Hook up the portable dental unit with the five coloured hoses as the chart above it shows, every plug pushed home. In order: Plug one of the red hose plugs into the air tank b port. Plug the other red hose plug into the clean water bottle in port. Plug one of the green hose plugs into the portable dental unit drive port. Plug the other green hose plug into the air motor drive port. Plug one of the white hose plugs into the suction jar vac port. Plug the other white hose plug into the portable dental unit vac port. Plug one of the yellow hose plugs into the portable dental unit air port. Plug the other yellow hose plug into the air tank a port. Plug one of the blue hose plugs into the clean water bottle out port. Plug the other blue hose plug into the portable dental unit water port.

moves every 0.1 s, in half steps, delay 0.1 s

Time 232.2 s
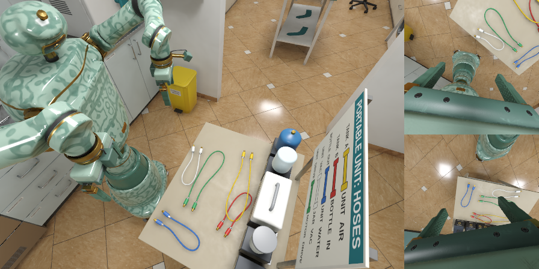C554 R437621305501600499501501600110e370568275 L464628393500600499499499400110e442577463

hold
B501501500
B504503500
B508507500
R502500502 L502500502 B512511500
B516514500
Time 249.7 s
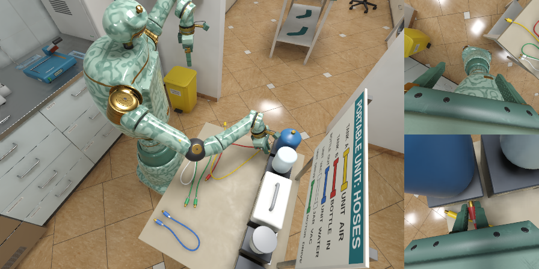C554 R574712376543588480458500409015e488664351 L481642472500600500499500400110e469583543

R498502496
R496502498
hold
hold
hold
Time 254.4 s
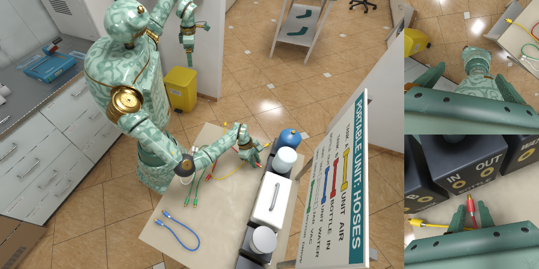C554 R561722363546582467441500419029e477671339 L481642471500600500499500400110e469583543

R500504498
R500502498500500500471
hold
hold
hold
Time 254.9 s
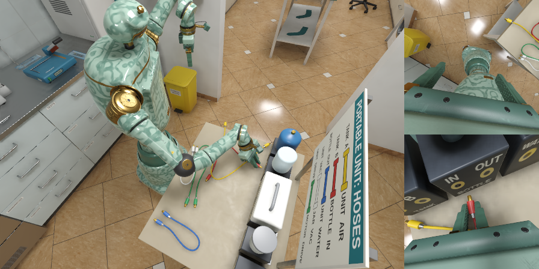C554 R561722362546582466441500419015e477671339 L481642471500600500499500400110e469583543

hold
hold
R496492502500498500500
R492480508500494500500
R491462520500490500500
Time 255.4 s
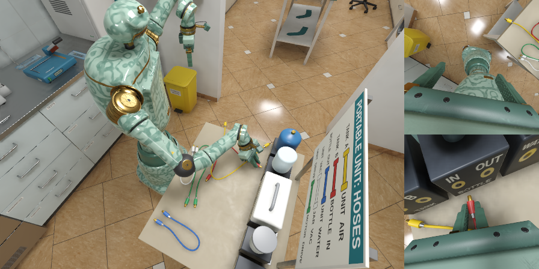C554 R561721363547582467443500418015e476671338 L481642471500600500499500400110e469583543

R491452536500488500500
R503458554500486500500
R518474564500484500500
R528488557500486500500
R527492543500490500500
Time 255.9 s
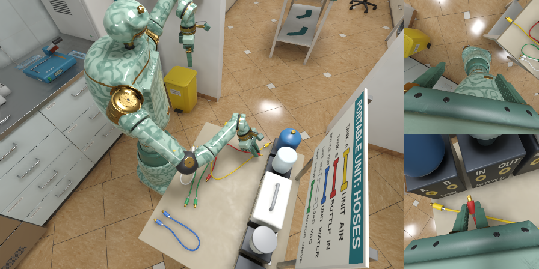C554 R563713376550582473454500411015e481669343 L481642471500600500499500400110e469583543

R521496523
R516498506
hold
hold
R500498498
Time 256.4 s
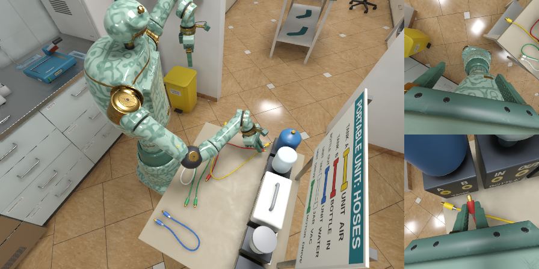C554 R566712379551582474455500410015e483668346 L481642471500600500499500400110e469583543

hold
R498500498
R492506486
R485512472502500500500
R481524462
R483536458
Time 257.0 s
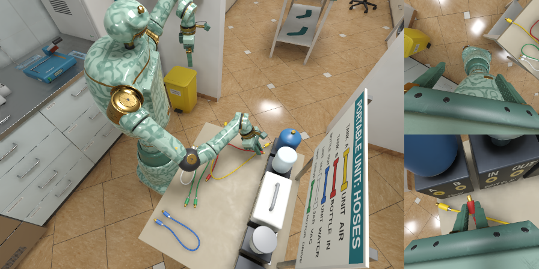C554 R564715374551583475455500410015e480669342 L481642471500600500499500400110e469583543

R487538470
R496528486500500500510
R498516496500500500506
hold
R500504498
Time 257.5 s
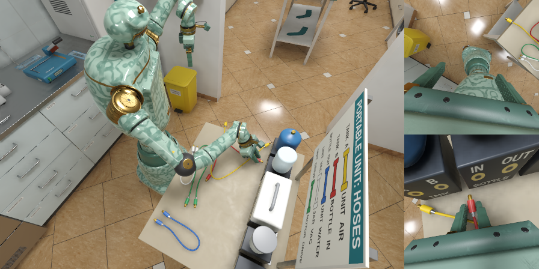C554 R563722370550583475456500410021e477671339 L481642471500600500499500400110e469583543

R500508498500500500479
hold
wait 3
R498502500
R498498500
R494490502
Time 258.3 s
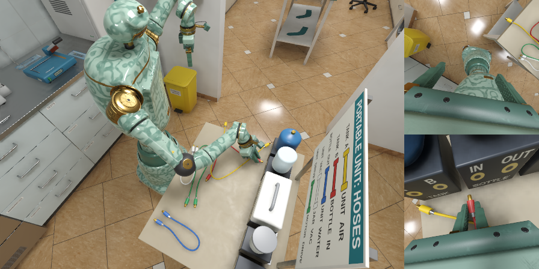C554 R563722369551583475456500410015e477671339 L481642471500600500499500400110e469583543

R490478508
R491460522e508486500
R497450536
R511458544
R525476541
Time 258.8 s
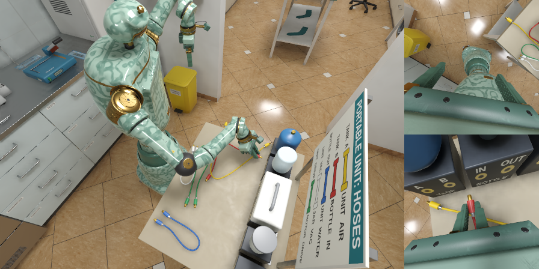C554 R562714375551583475456501410015e480668341 L481642471500600500499500400110e469583543

R527492523
R522498505500498498500
hold
hold
hold
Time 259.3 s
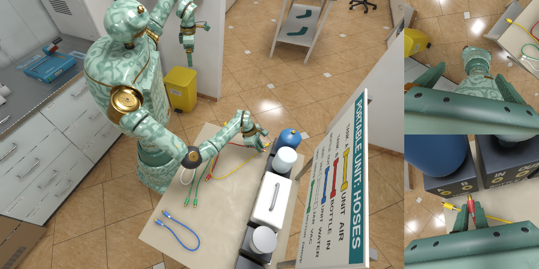C554 R567712378551582476456501410015e483668345 L481642471500600500499500400110e469583543

hold
R500498500
hold
R504498498
R508496496500502502500
R514494496
R516496494
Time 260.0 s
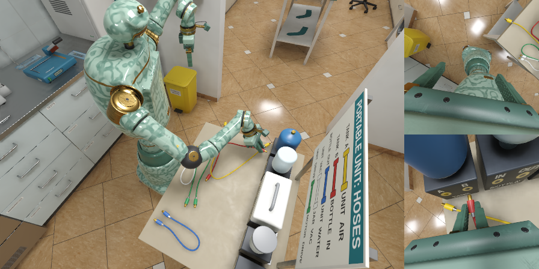C554 R568712378550583475456500410015e484667346 L481642471500600500499500400110e469583543

R514498494
R510498496500500500500
R508498496
R508498496
R506500496
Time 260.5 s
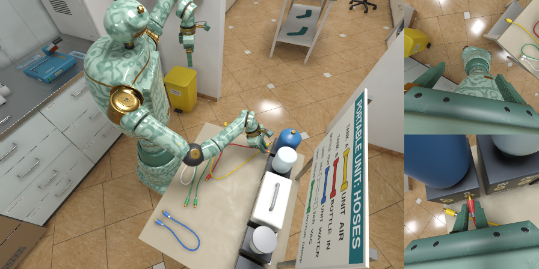C554 R571712377550583475455500410015e485666347 L481642471500600500499500400110e469583543

hold
R504500498
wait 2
R508500496500498498500
R512500494
R516500492
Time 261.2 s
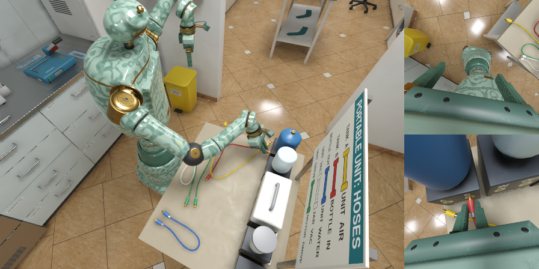C554 R572712376550583476456500410015e485666348 L481642471500600500499500400110e469583543

R518500492
R522500489
R524500487498498498500
hold
R514500492
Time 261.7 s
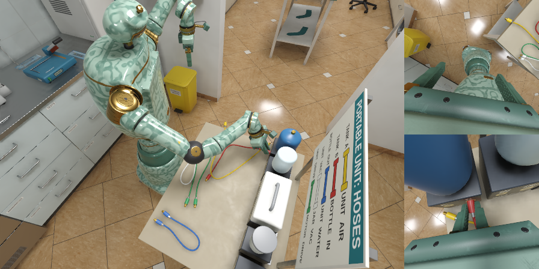C554 R573712375548584476457499410015e487665349 L480642471500600500499500400110e469583543

R506500496
R500500500
R498498500
R498498500
hold
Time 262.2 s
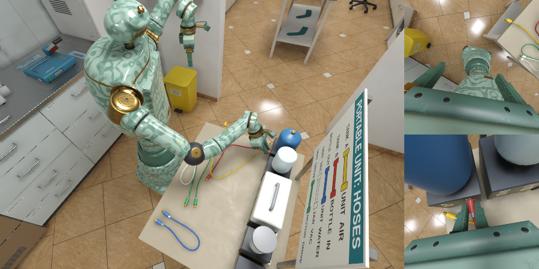C554 R573712375550583476457499410015e486665348 L481642471500600500499500400110e469583543

hold
R498498500500500498510
hold
hold
hold
R498498502
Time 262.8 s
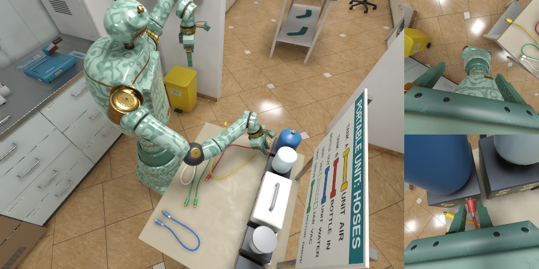C554 R573711375551583476457500410025e486665348 L481642471500600500499500400110e469583543

R492488504
R482472506500502502504
R464456505502514504500
R448450503504528508500
R444464491506542512500
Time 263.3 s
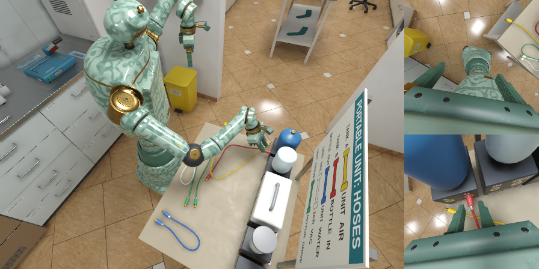C554 R566704377546584473449500414029e485664346 L481642471500600500499500400110e469583543

R447482477510554516500
R449496471512562516500
R449498471514562514500
R451498471514562512500
R451498469516562512500
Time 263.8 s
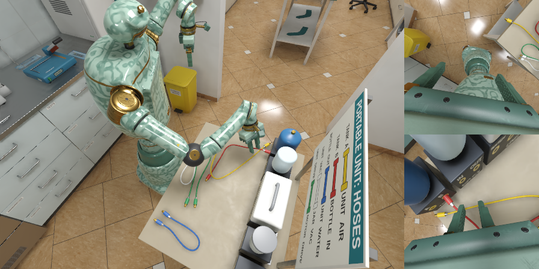C554 R555701371523591466416501446029e486664346 L481642471500600500499500400110e469583543

R451500469518564510500
R449500469518562508500
R449498469518562506500
R449496471520562503500
R451498471520562501500
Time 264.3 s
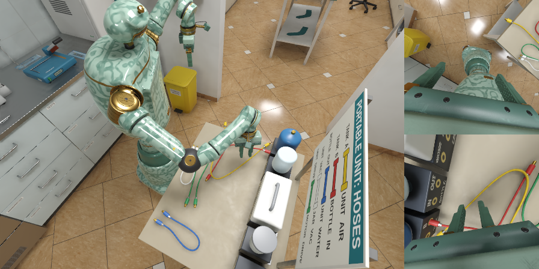C554 R541701363500597477400501503029e482659335 L481642471500600500499500400110e469583543

R451498471520562499500
R449500471518564498500
R449498471518564496500
R449498469518562492500
R451498469518562490500
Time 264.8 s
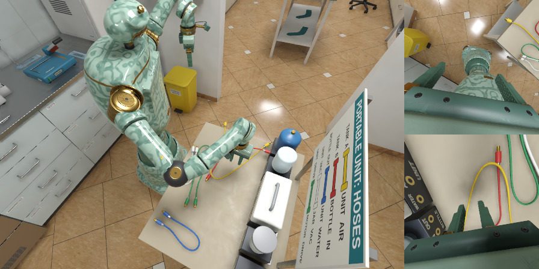C554 R528701355497600494417501556029e469656320 L481642471500600500499500400110e469583543

R451498471516562488500
R451500471514562488500
R453504473512558488500e425486456
R459514475510552488500
R472534483506538490500
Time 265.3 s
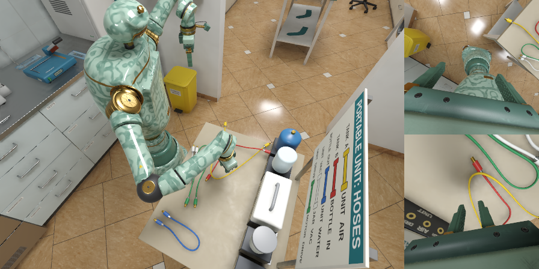C554 R517702348509599504456500590029e450652308 L481642471500600500499500400110e469583543

R484548490504524494500
R494544496
R498530498
R500516500
hold
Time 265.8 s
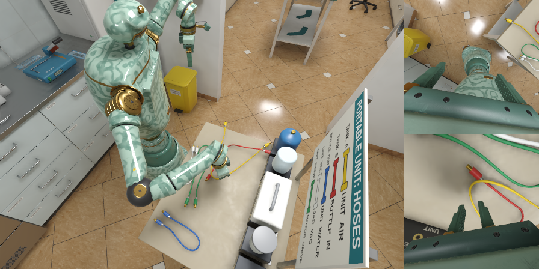C554 R515711347513599505466500594029e446653307 L481642471500600500499500400110e469583543

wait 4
R498498502
hold
R500498500
R500498500
hold
R500502500
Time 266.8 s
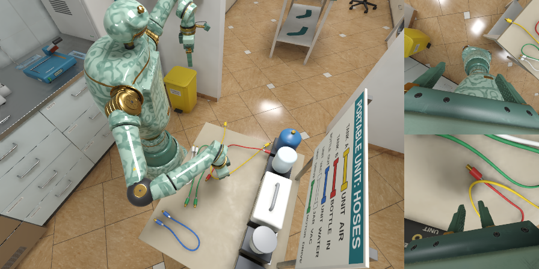C554 R515711347513599505466500594029e446654307 L481642471500600500499500400110e469583543

R502514500
R502528500
R504542500500502498500
R506546500
R504538500
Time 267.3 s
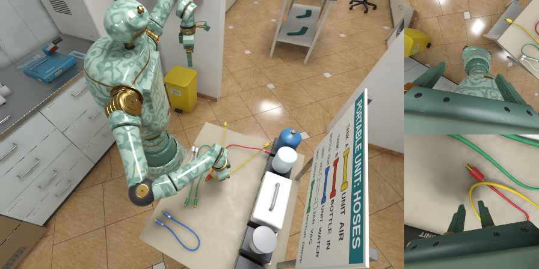C554 R516718347513599504467500594029e446656308 L481642471500600500499500400110e469583543

R504524502
hold
R500502500
R498500500
R498500500500500500471
hold
